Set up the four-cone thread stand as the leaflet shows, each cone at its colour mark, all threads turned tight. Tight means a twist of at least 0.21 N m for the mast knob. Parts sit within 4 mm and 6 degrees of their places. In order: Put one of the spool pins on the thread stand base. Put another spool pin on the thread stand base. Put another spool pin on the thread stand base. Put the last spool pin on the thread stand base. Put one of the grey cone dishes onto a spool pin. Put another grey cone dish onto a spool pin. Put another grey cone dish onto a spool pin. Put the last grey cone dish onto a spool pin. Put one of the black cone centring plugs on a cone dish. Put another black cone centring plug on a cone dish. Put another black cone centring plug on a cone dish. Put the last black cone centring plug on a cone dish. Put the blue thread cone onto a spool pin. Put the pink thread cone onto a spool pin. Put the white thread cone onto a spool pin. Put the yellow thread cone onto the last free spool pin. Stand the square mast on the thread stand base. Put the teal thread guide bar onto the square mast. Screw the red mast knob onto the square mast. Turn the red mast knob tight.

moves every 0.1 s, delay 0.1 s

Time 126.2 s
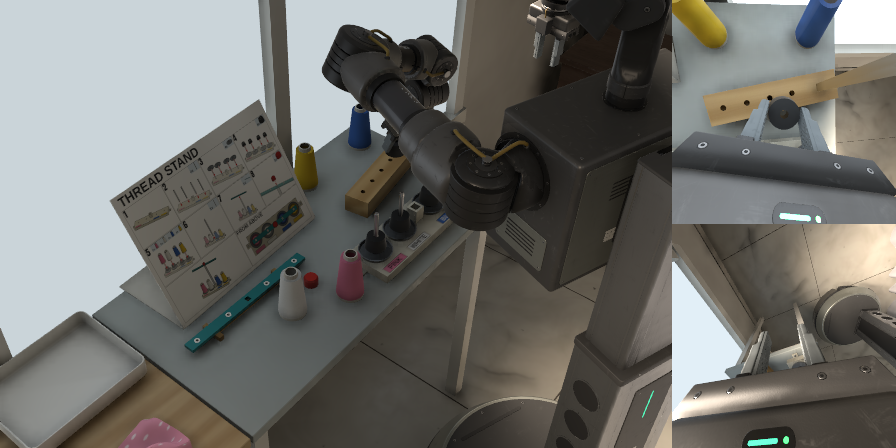C543 R625768679500600500565500424038e677678654 L538798638476590535582500558041e512706583

L545480471e539463511
L544481472e541468510
L538484475e536474507
L530488481e531478504
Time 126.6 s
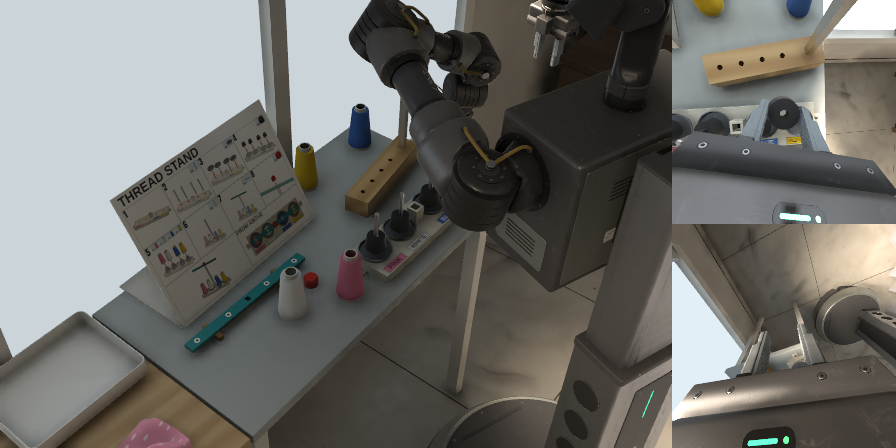C543 R625768679500600500565500424038e677678654 L555790627476590535582500558041e525693587

L519492487e524482502
L511496492e515489501
L506498496
hold
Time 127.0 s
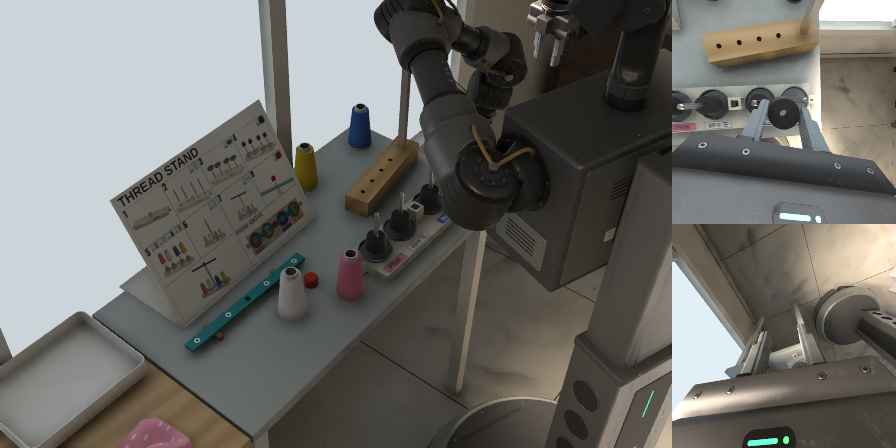C543 R625768679500600500565500424038e677678654 L564786621475591535582500558041e535686588

hold
hold
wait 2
L502500507
L504500515
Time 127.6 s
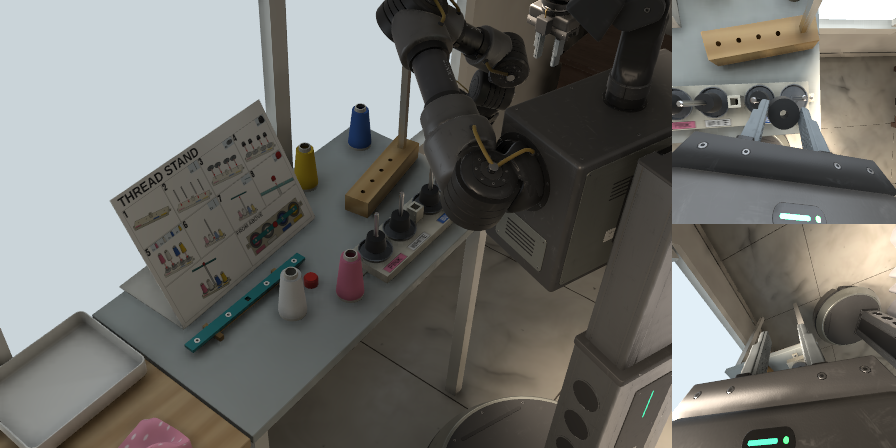C543 R625768679500600500565500424038e677678654 L565786621476591534582500558041e535686588

L506501523
L507503527
L506507521
L503512511501500500500
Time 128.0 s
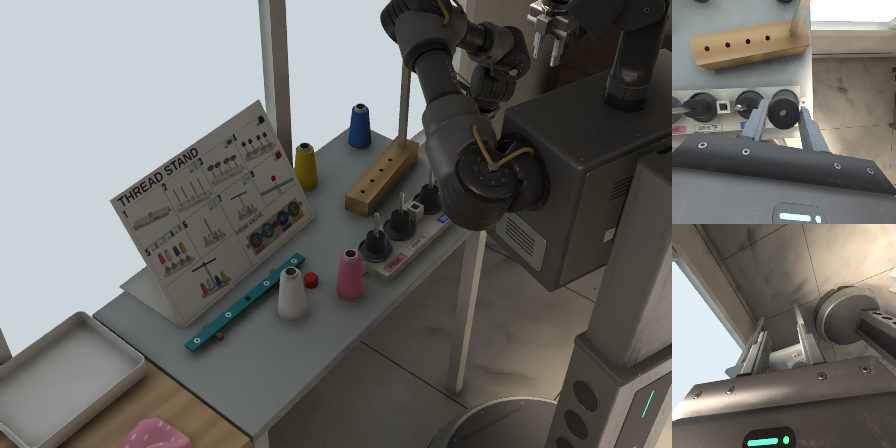C543 R625768679500600500565500424038e677678654 L567787629476591534582500558041e538688589

L501513503
L500512500
L500509499
L500507500
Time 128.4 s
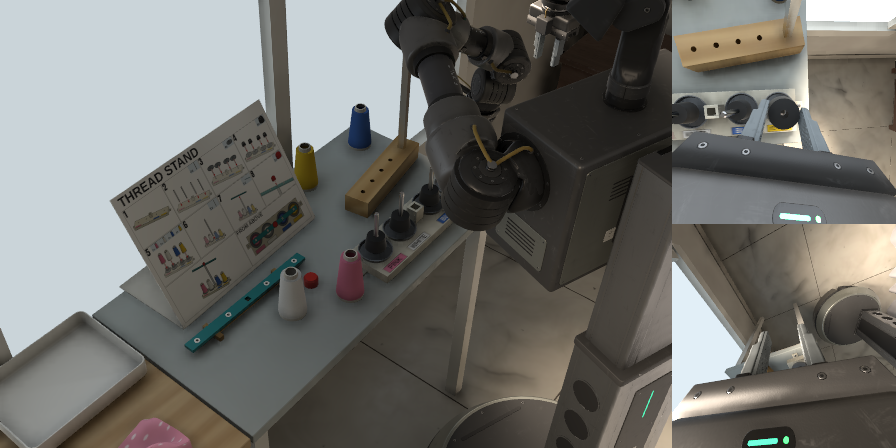C543 R625768679500600500565500424038e677678654 L568791631475591535582500558041e540692590

L500504500
hold
hold
hold
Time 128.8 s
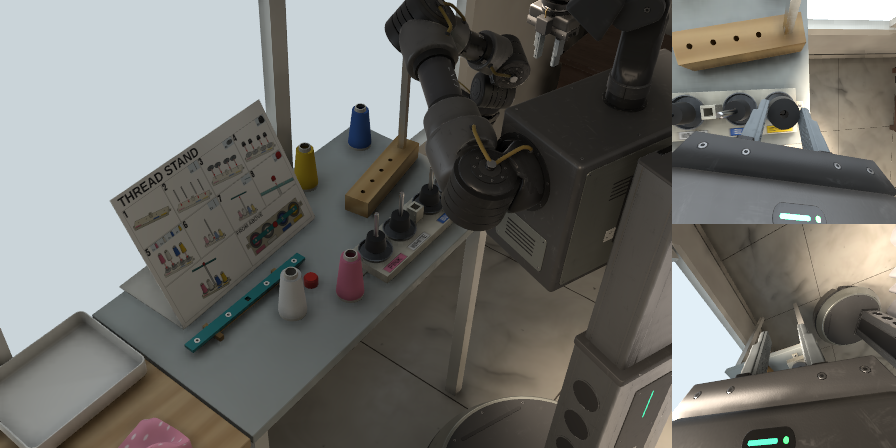C543 R625768680500600500565500424038e677678654 L568793631476591535582500558041e540694591

L500506500
L500514500
L500523500
L499529500e497531504
L500533500e497537504
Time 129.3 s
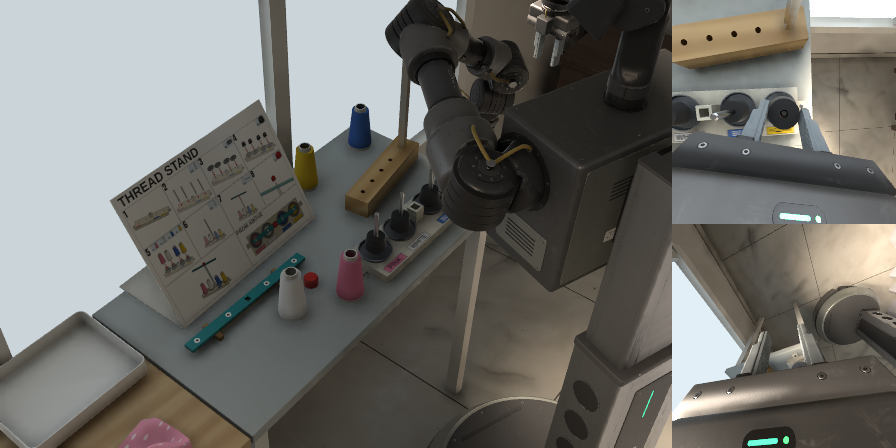C543 R625768679500600500565500424038e677678654 L568798632475591535581500558041e540698592

L500534500e495539502
L500528500e496533501
L500521499e496525500
L500513500
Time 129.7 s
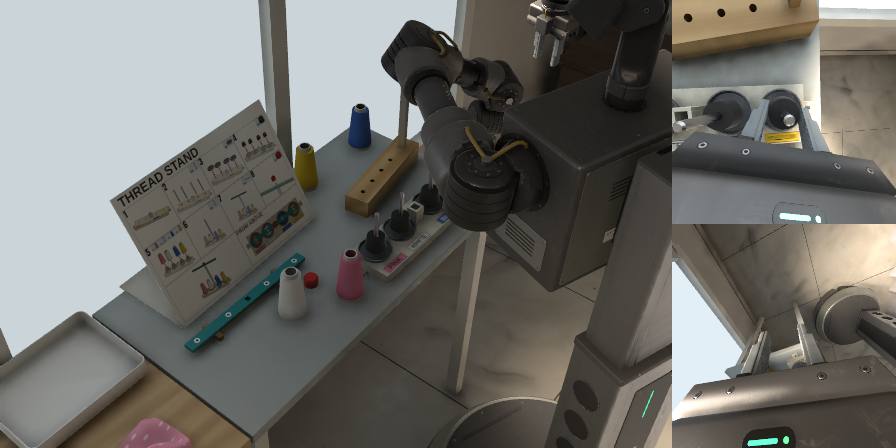C543 R625768680500600500565500424038e678678654 L568811632476591534582500558041e538712593

L500508500
L500504500
hold
hold
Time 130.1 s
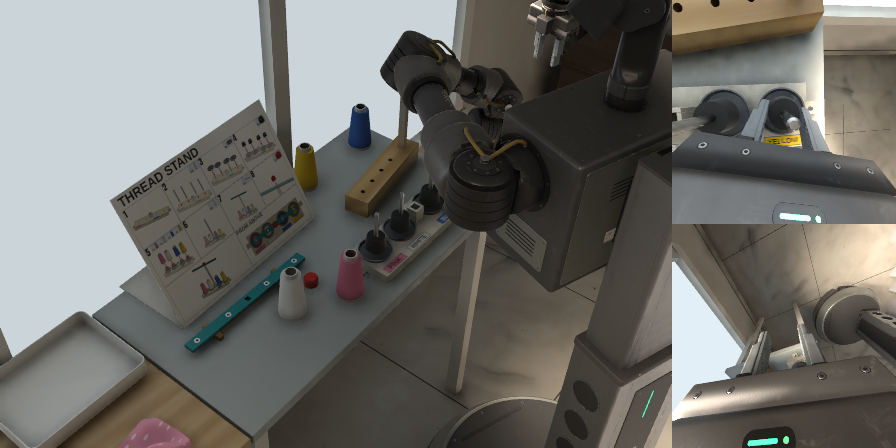C543 R625768679500600500565500424038e677678654 L568814632475590535582500558041e538716593

L500503500499500500521
hold
hold
L500500499
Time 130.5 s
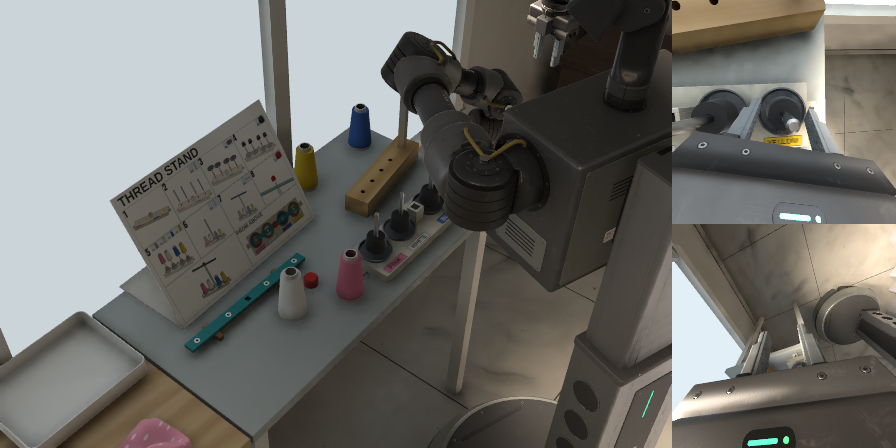C543 R625768680500600500565500424038e677679654 L568815632475591534581500558062e539716593

L500498499
L500493499
L500485500
L499471500
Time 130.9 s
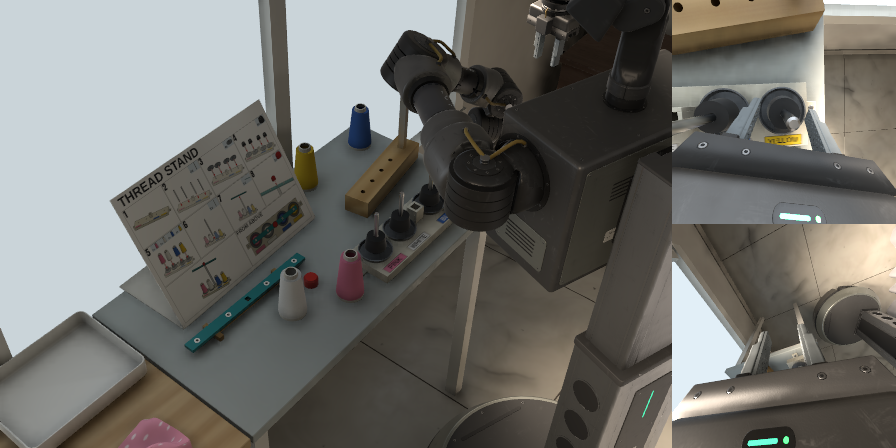C543 R625768679500600500565500424038e677678654 L568814631475591534582500558062e538716593

L497458501
L491453502501502500500
L483456504502503501507
L470466508502505501500
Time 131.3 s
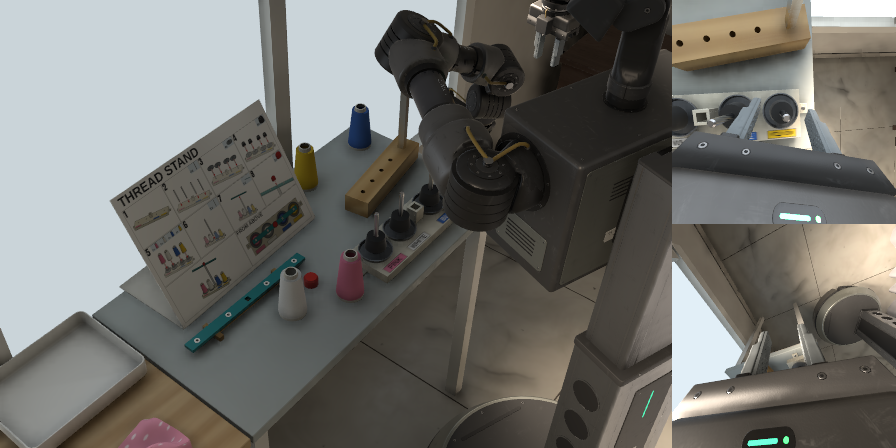C543 R625768679500600500565500424038e677678654 L566798632476590536582500557062e535705592

L461476511503507502500
L451488513504509502500e456487481
L446496514504511503500
L444500516505511502500
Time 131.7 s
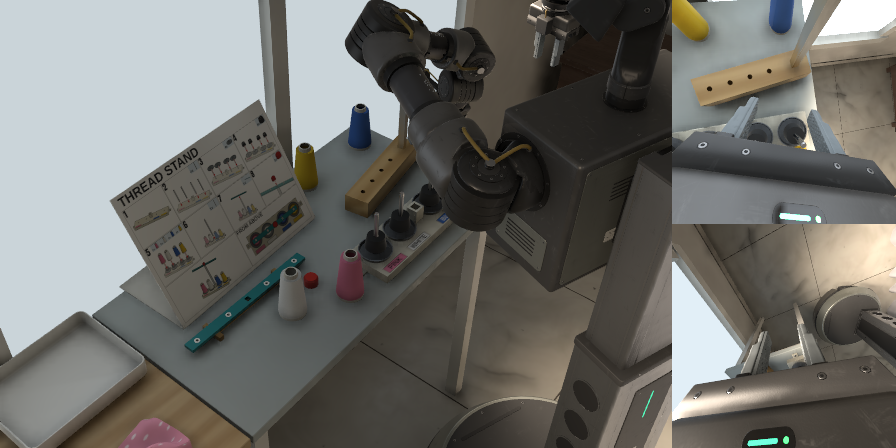C543 R625768680500600500565500424038e677678654 L549789637477588542588500548069e521697586

L445500518505511502500
L446500523506511502500
L449500529506512502500
L457501537506512502500e477510484
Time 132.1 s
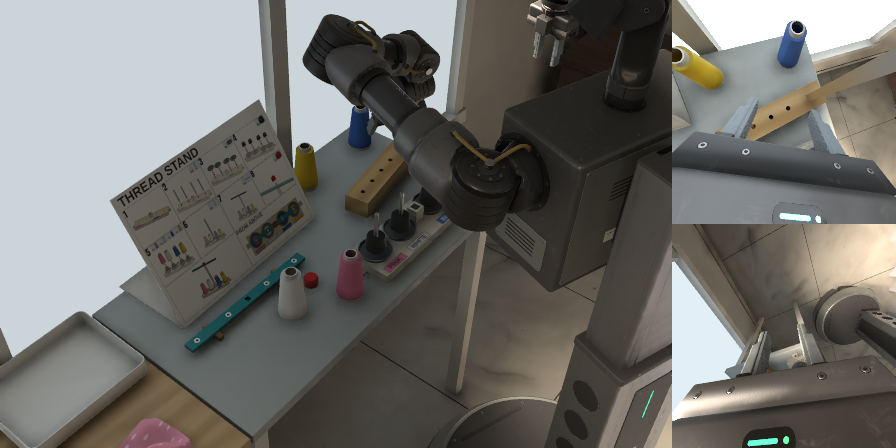C543 R625768679500600500565500424038e678678654 L528789645482584551594500534069e503698576

L465501545506512502500e491511495
L477500553506511501500
L488500556506510501500
L498500555505509501500
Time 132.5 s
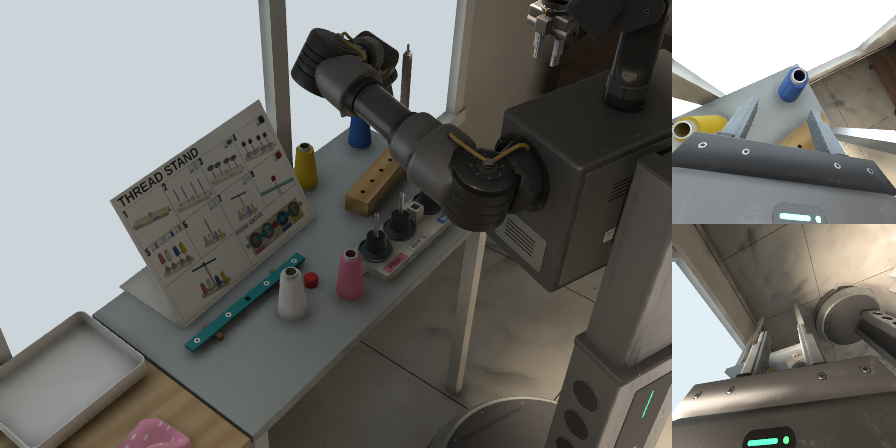C543 R625768679500600500565500424038e678679654 L515790663489580559598500519069e497703573

L505500549504507500500
L507504537503504500500
L507508524502502500500
L505509512
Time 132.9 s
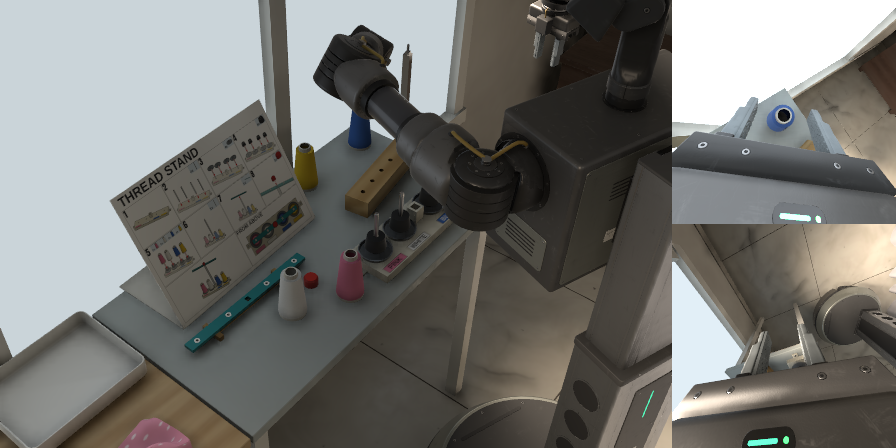C543 R625768680500600500565500424038e677678654 L515791679493577563599500511069e507710580

L503508504
hold
hold
hold
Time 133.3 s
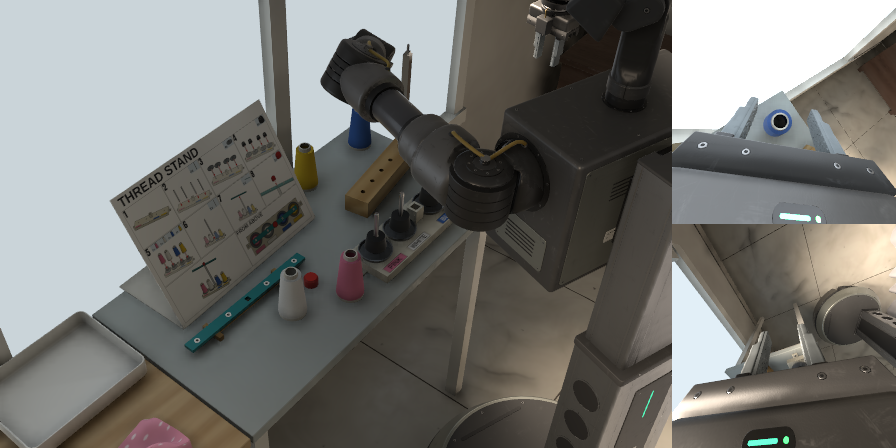C543 R625768679500600500565500424038e677678654 L516794683494577564600500510069e510714582

L500506499
L500514498
L500525497500501500500
L500531498
L500530499
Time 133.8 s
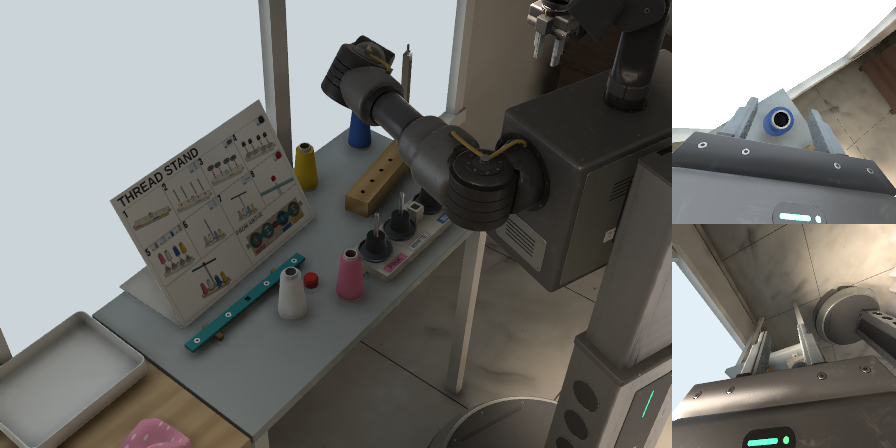C543 R625768679500600500565500424038e677678654 L517799682494577564600500510069e510717582

L500525499
L500517499e502517499
L500510499
L500504500
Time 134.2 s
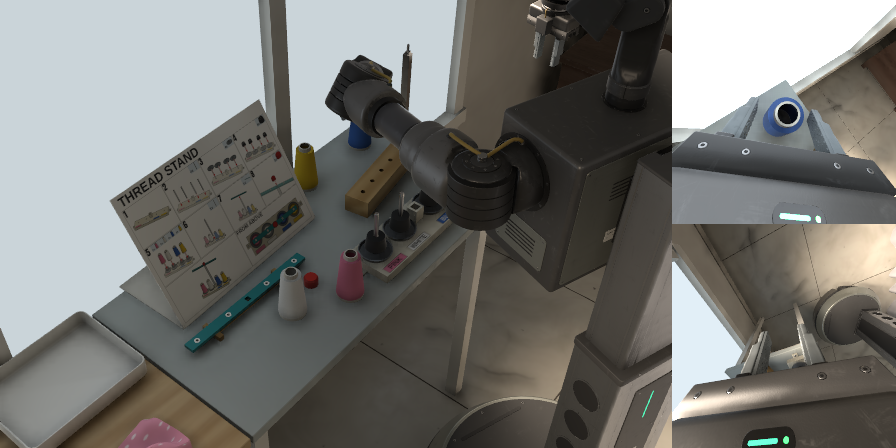C543 R625768680500600500565500424038e677678654 L517809682494577564600500509069e512726582

hold
hold
L500499500500500500470
hold
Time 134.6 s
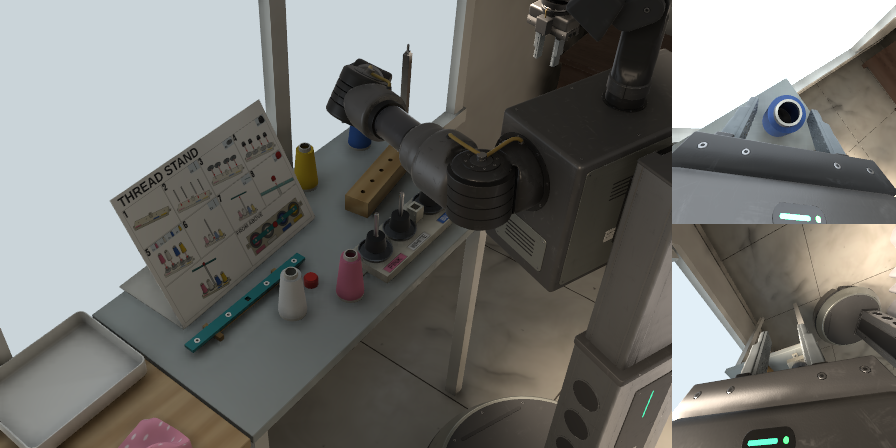C543 R625768679500600500565500424038e677678654 L517810682494577564600500509069e512727582

hold
hold
hold
hold
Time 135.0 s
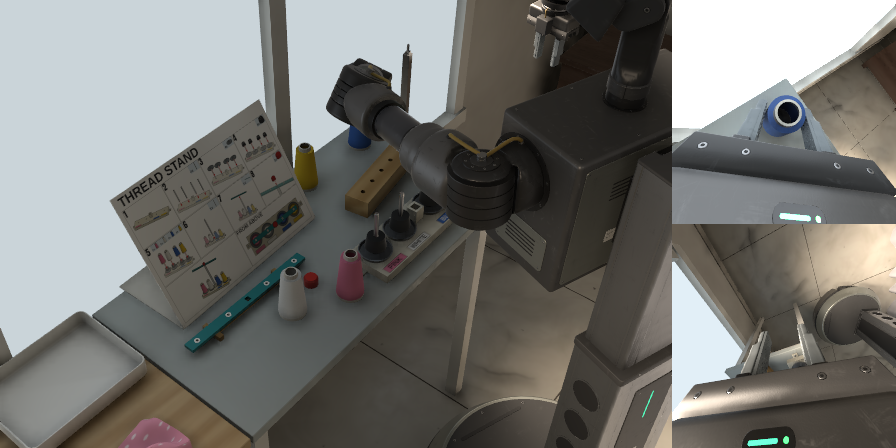C543 R625768679500600500565500424038e677678654 L517810682494577564600500509047e512727582

L500499500
L500493500500500500490
L500485499
L501474494
L502466487500502500500
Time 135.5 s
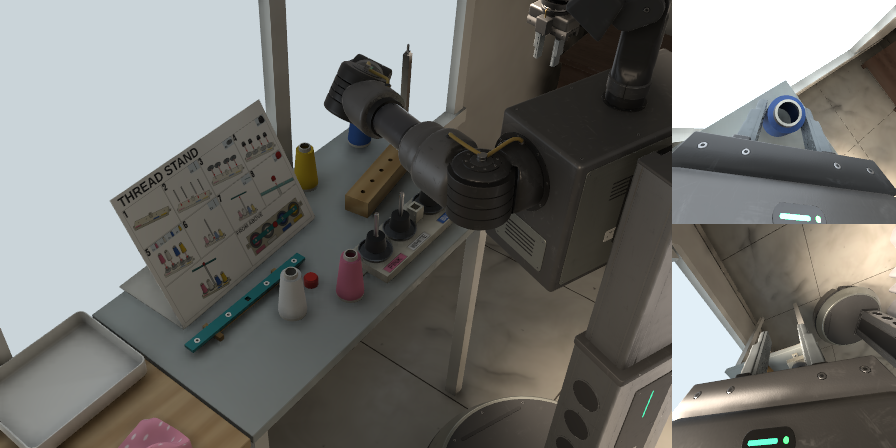C543 R625768680500600500565500424038e677678654 L517807681494577564600500509047e511725582

L503466475500505500500
L506472464500507500500
L510477454500509499500
L513479449500510499500
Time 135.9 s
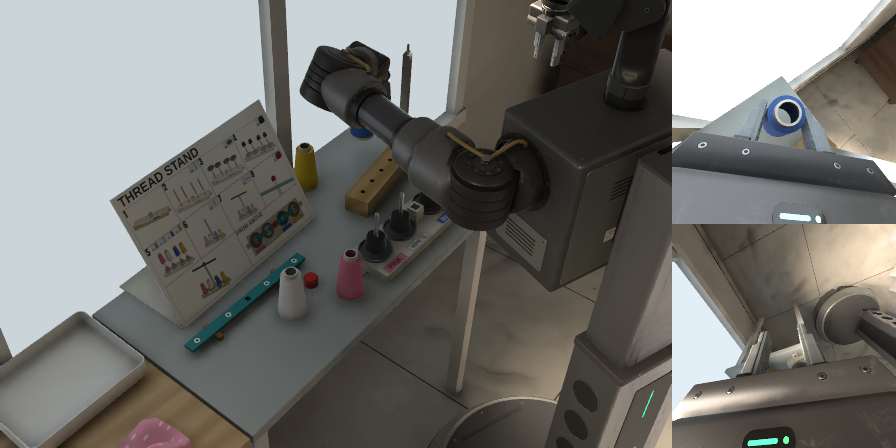C543 R625768680500600500565500424038e677678654 L518794671498576565600500502047e500713576

L517480447500511500500
L521480447499512500500e474476470
L524480450499512500500e479476472
L528480451499512499500e484478476
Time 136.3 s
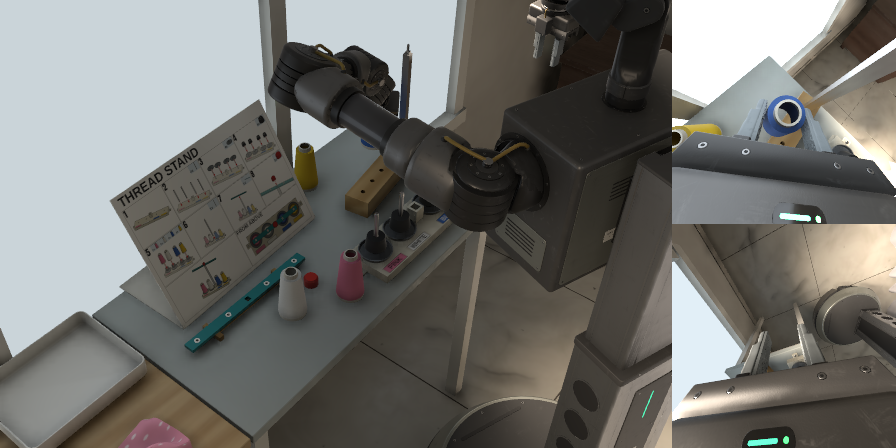C543 R625768679500600500565500424038e677678654 L525786650508576564599500488047e487704563

L532480453499511500500e489480481
L535480455499511500500e493481485
L538480458500511500500e497482490
L540481461500511499500e502481495
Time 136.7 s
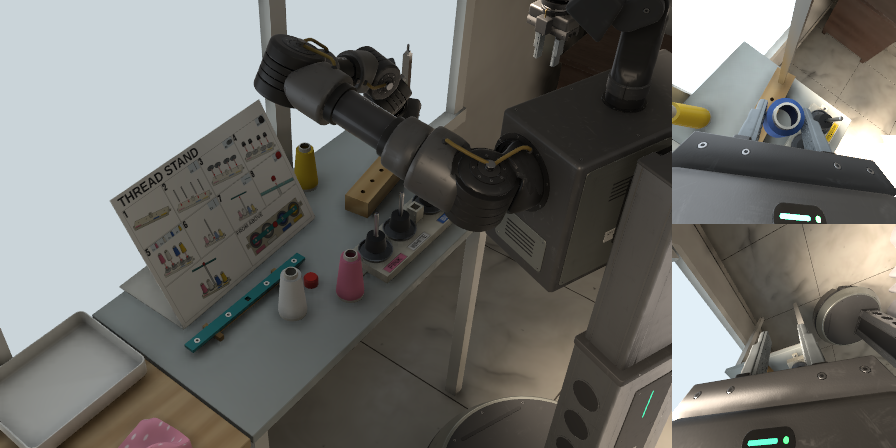C543 R625768679500600500565500424038e677679654 L536779634516577562597500475045e482695555

L539482465500510500500
L535486471499509500500
L527494479499507500500
L518502487
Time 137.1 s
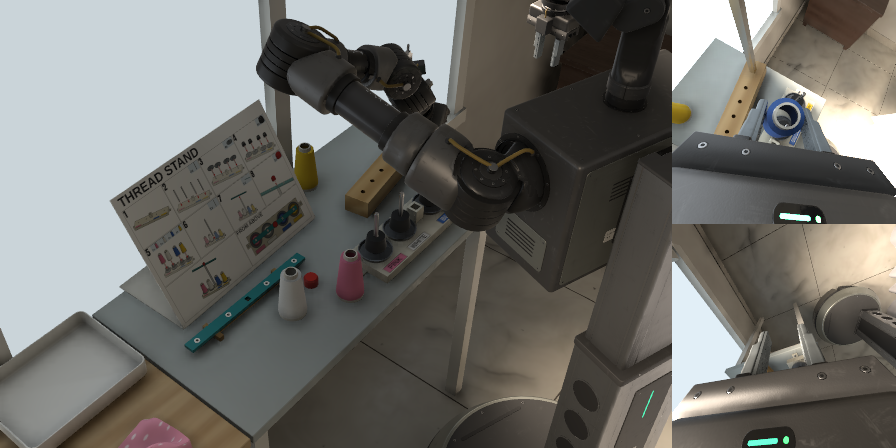C543 R625768679500600500565500424038e677679654 L552771619525577559592500461045e484688554

L509506493500502499500
L503506497
L500504499
hold
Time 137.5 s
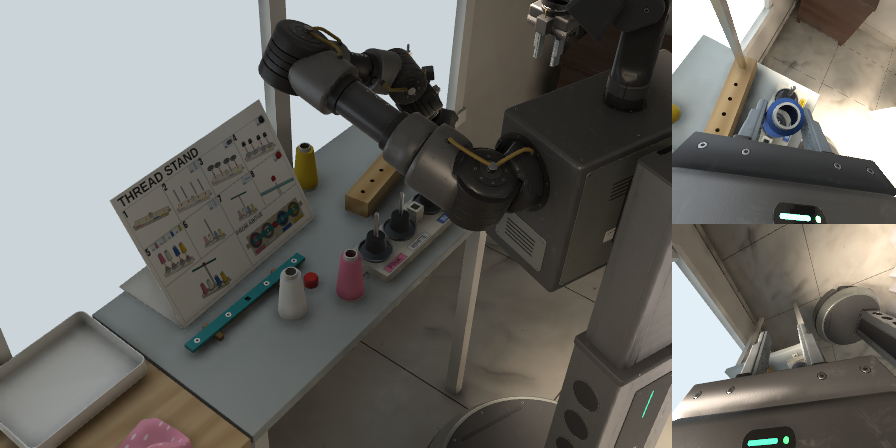C543 R625768680500600500565500424038e677679654 L555774616527576559591500459045e485689556

hold
hold
L501505500
L502511501
L501522501
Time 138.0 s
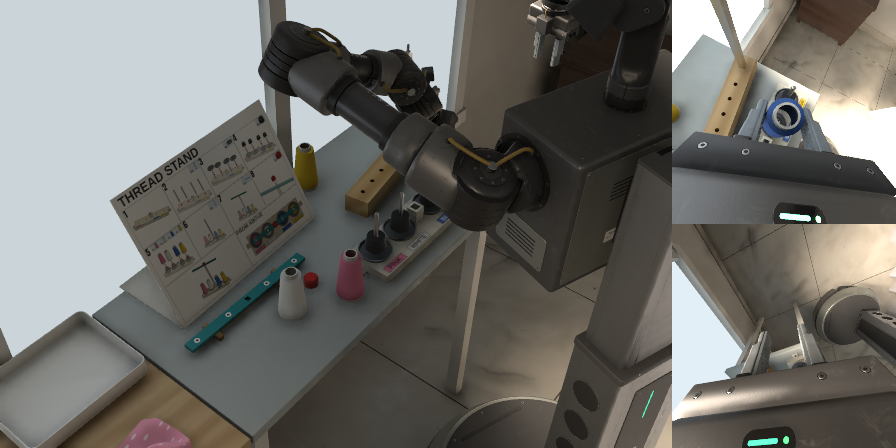C543 R625768679500600500565500424038e677678654 L555774616527576559591499458045e484690556

L500530501e499526507
L500535500e498531506
L500534499
L500531499
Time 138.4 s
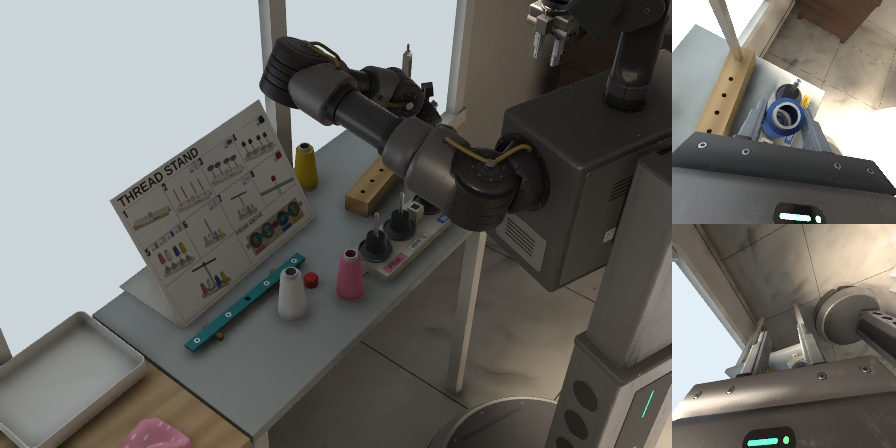C543 R625768680500600500565500424038e678678654 L556785617527577558591499458046e484700559

L499527499
L499525500
L500523499
L500520500
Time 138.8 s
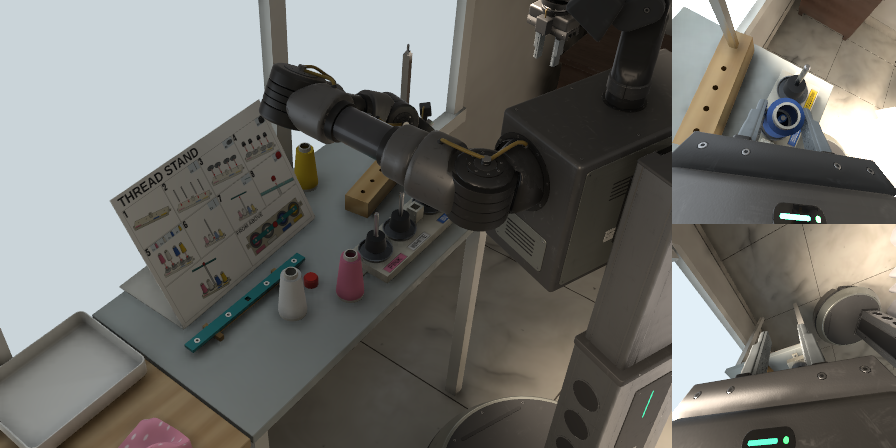C543 R625768679500600500565500424038e677678654 L556795617527576558591499458045e483712559

L500515500
L500511500
L500507499
hold
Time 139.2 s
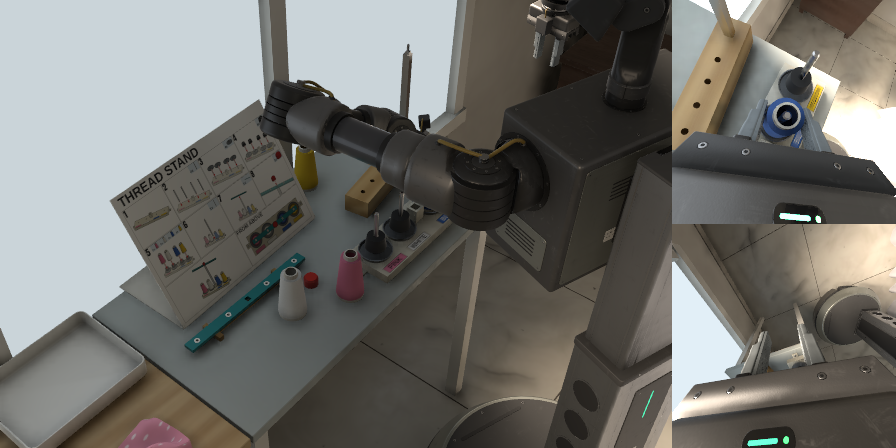C543 R625768679500600500565500424038e677678654 L556803617527576559591499458046e483719558

hold
hold
L499505499499500500524
hold
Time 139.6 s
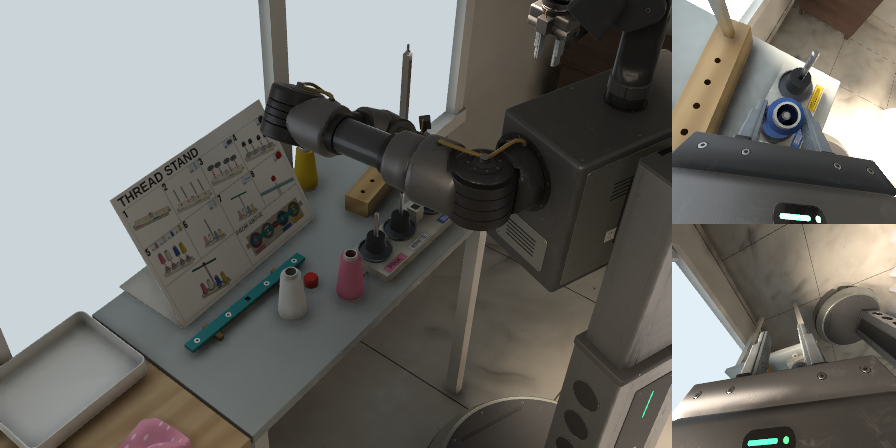C543 R625768679500600500565500424038e677678654 L556803617527576559591500458045e482719558

hold
hold
L501498500
L501492500
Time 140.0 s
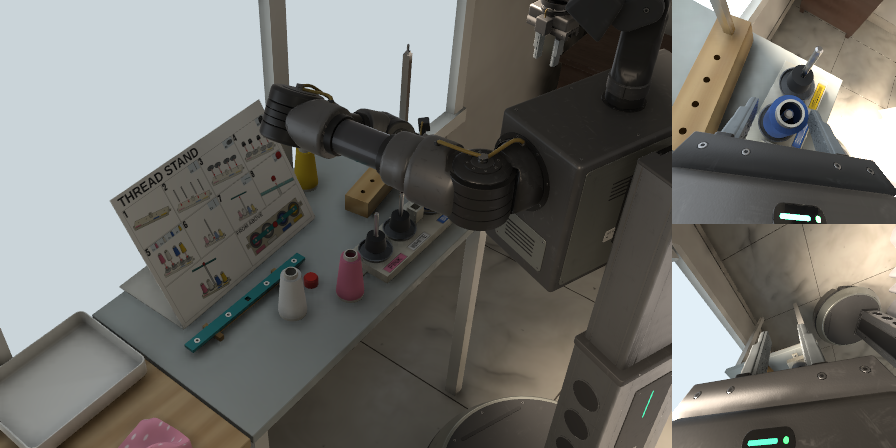C543 R624768680500600500565500424038e677678654 L556805617527576559591500459069e483720558

L501485499
L498479496499502500500e498476499
L494477492499504501500
L488482482498508501500
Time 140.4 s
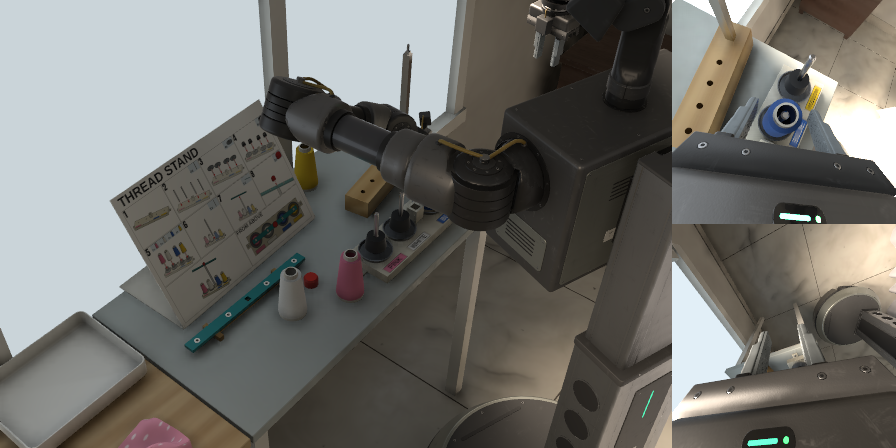C543 R625768680500600500565500424038e677678654 L556800616527576558591500458069e482715558

L482489472497513502500
L475493461496518502500
L469494454496521503500e473486448
L466494450496523504500e474489442
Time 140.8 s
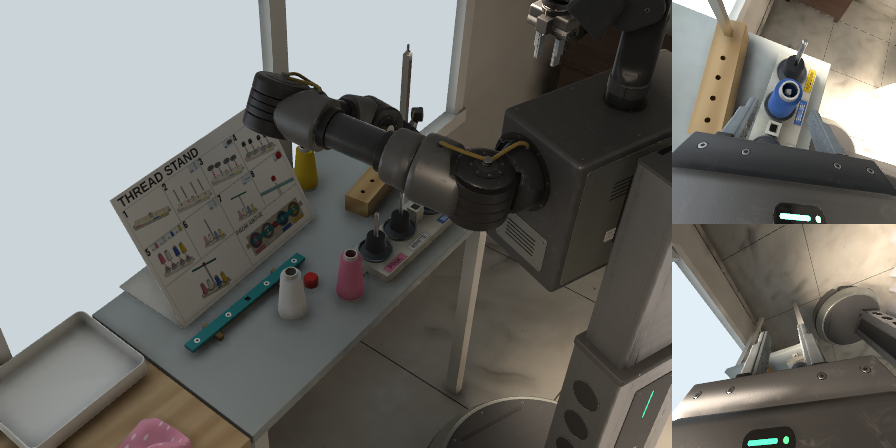C543 R625768680500600500565500424038e677678654 L551794608533579552585500447069e475708547

L466493448495524504500e479492443
L466493448495524504500
L465494448496524505500e487494446
L464494448496524505500e490496448
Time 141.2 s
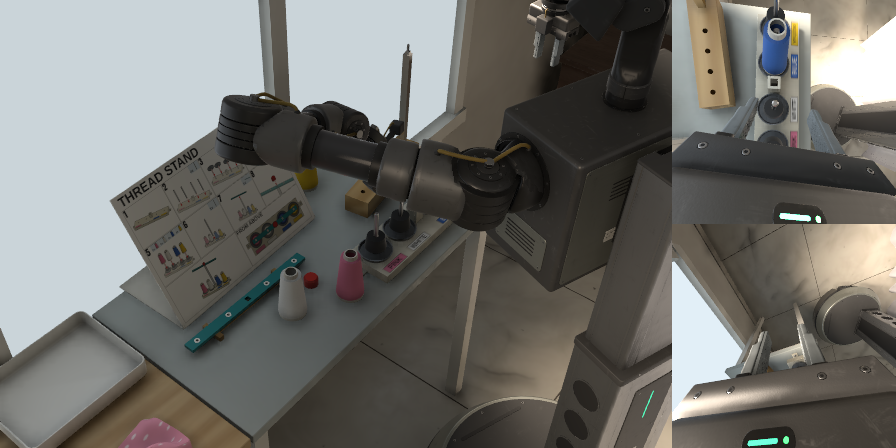C543 R625768679500600500565500424038e677678654 L537792589543583536564500423069e466704524

L464494449497524506500e495494455
L464493450497523506500e498492460
L466495452497523506500e498499463
L470498459498519505500
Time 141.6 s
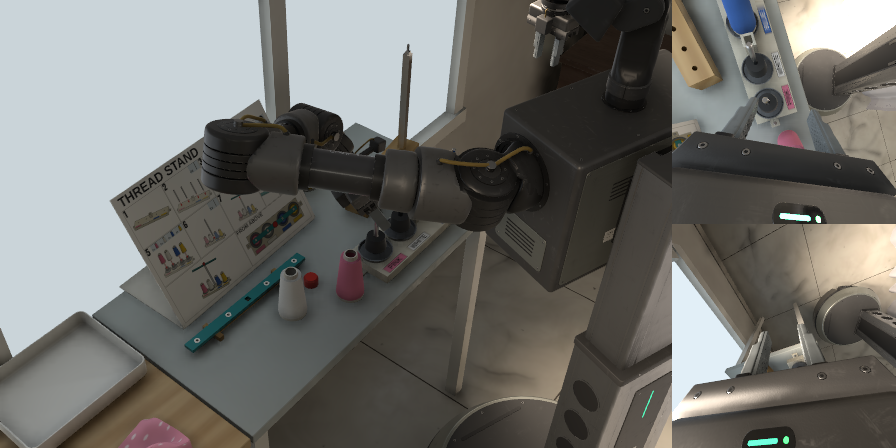C543 R624768679500600500565500424038e677678654 L521789566545588516533501406069e463702505

L477503468498515504500
L484511479499510503500
L491517488499506502500
L496516495499503501500
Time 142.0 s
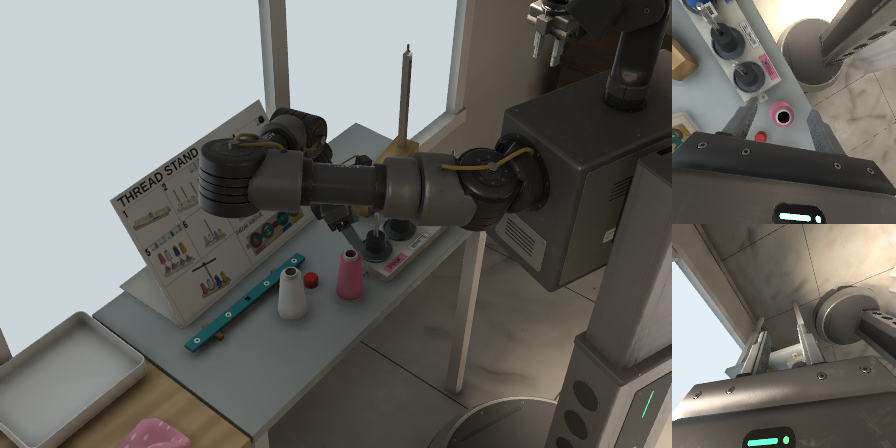C543 R625768679500600500565500424038e677678654 L512789553543590506512501401069e463703494

L498510499
L499505500
hold
hold
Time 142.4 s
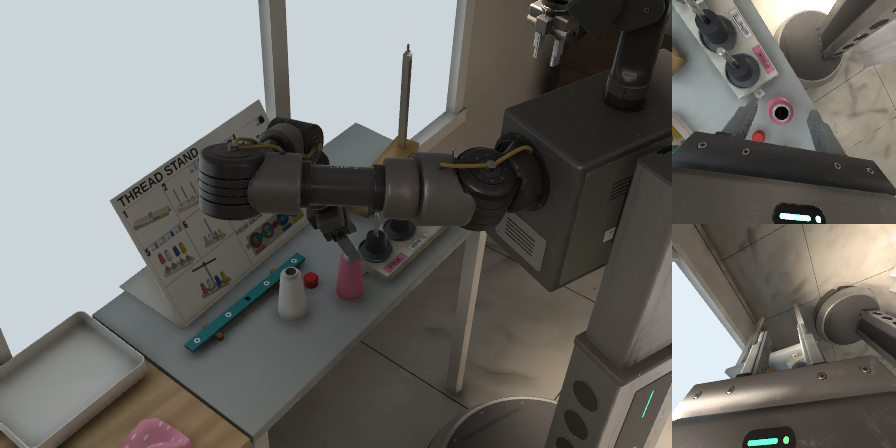C543 R625768680500600500565500424038e677678654 L511794552542591504509500400069e463705495

hold
L499506500
L499513500
L499524499
L499530500e499520506
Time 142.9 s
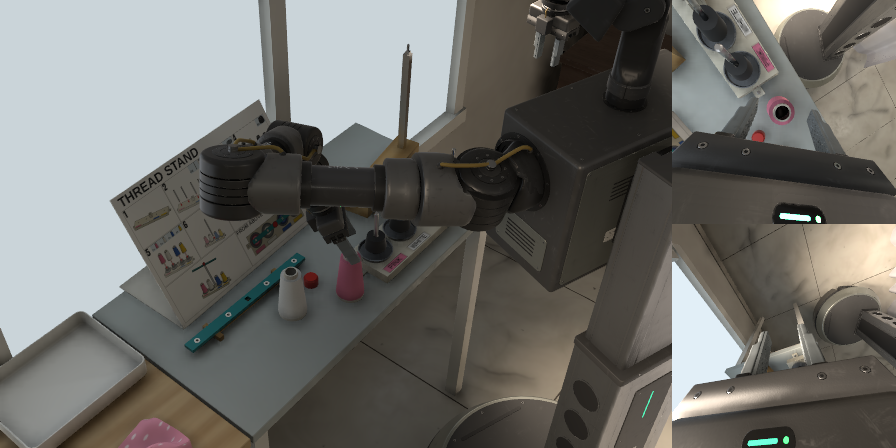C543 R625768679500600500565500424038e677678654 L510796552542591504509500400069e463707496

L499531499
L499525500
L500517500
L500510500
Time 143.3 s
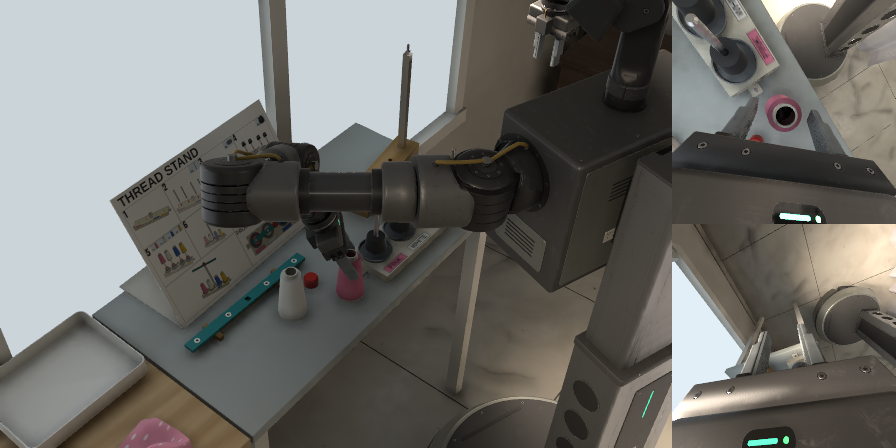C543 R624768679500600500565500424038e678679654 L510808551542591504509500400069e462714499

hold
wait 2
L500500500500500500470
hold
hold
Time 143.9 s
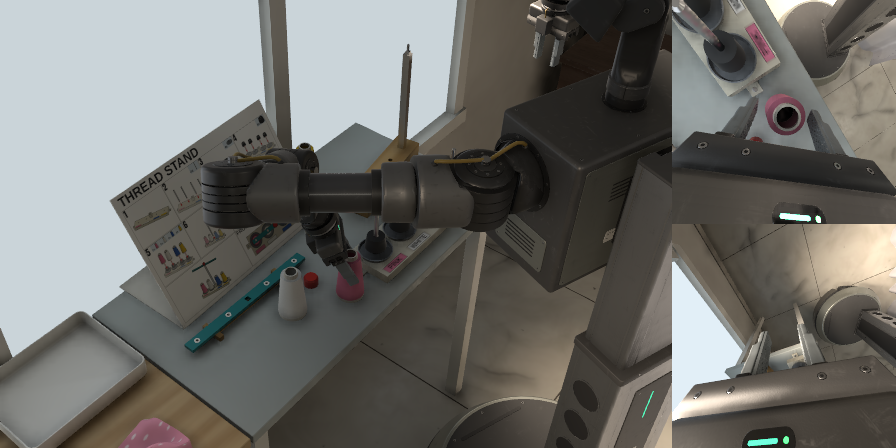C543 R625768679500600500565500424038e677679654 L510811552542591504509500400069e462715499

hold
hold
hold
L501496499
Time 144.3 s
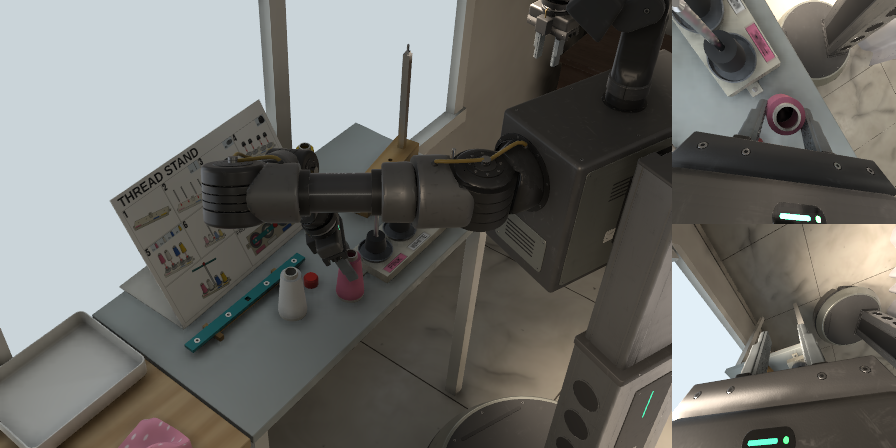C543 R625768679500600500565500424038e677679654 L510811552542591504509500400046e462715499

L501490499500500500492
L500479500
L500465501
L503454505
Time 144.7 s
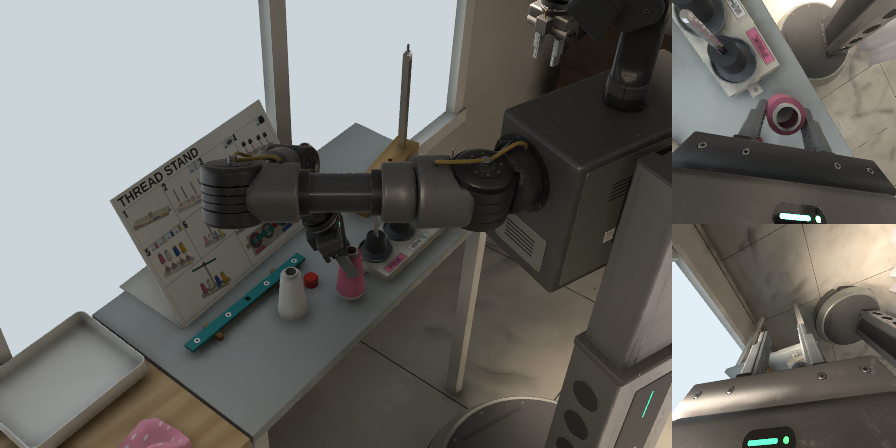C543 R625768679500600500565500424038e677679654 L510808551542591504509500400046e462713498

L507448511e501474501
L511448519e502472512
L515452526e502472521
L519458532e504474531
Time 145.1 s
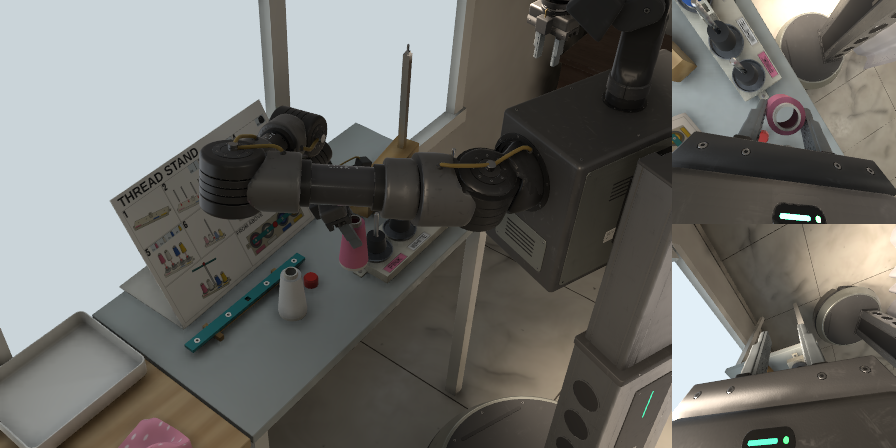C543 R625768679500600500565500424038e677678654 L512787555542591504509500400046e463704497

L522463537
L522470537
L519480532
L514492523
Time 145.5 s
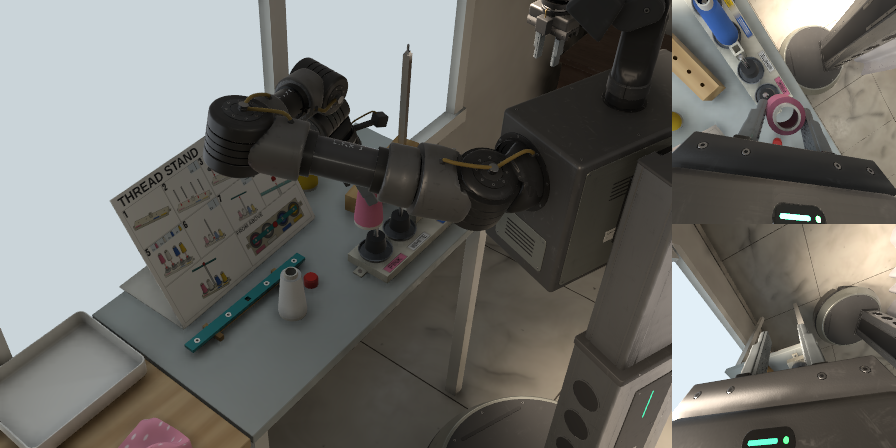C543 R625768679500600500565500424038e677678654 L519774567542591504509500400046e465694511

L508505514
L504511508
L501511503
L500506500
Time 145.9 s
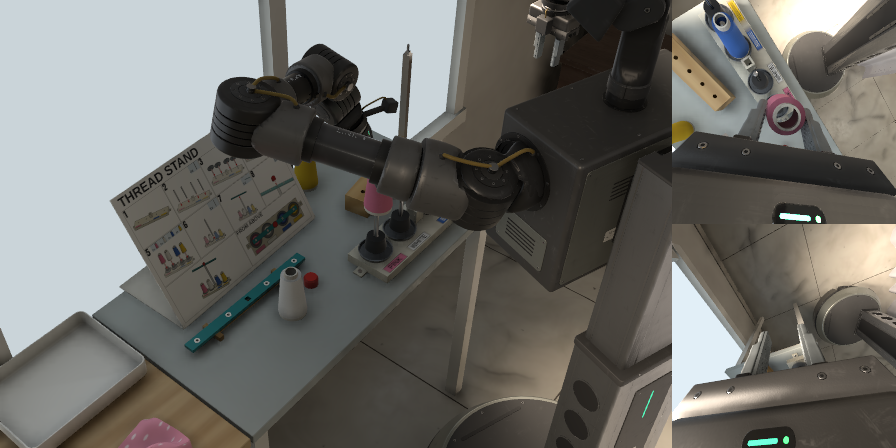C543 R625768679500600500565500424038e677678654 L524773576542591504509500400046e467694520

L500502500
hold
hold
hold
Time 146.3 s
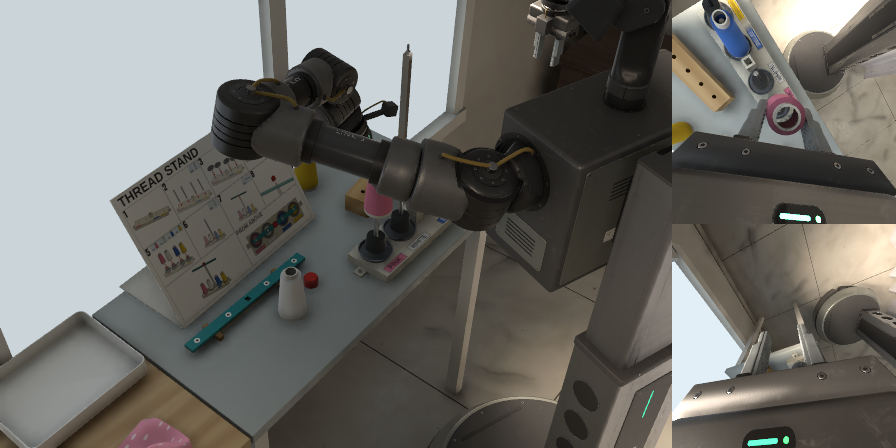C543 R625768679500600500565500424038e677678654 L524774576542591504509500400046e466695520

L499505500
L498511500
L498522500
L499530500e499515506
L500535500e499518507
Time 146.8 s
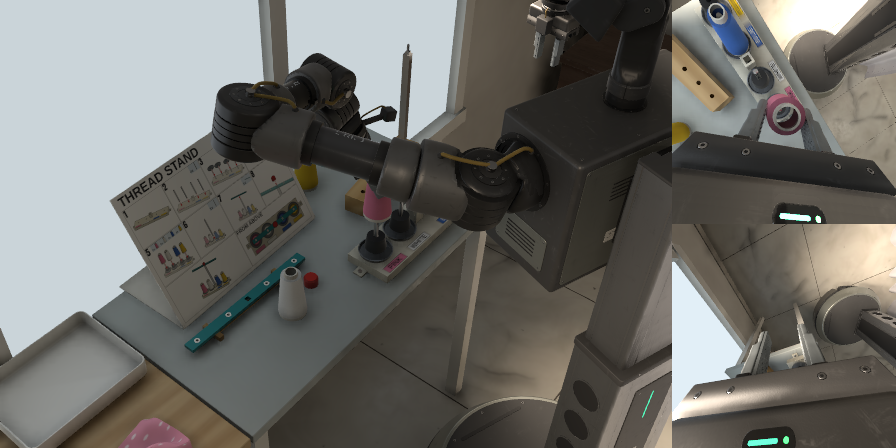C543 R625768679500600500565500424038e677678654 L524777576542591504509500400046e466697521

L500535500e499519507
L500531500e499519506
L500527500e499517505
L500525499e501516505
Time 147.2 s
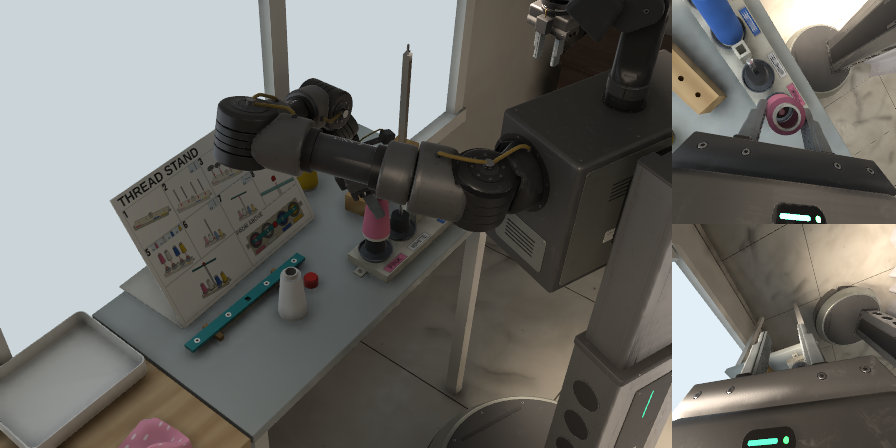C543 R625768680500600500565500424038e678678654 L524791576542591503509500400046e466705524

L500523499e500513504
L500520500
L500515500
L500511500
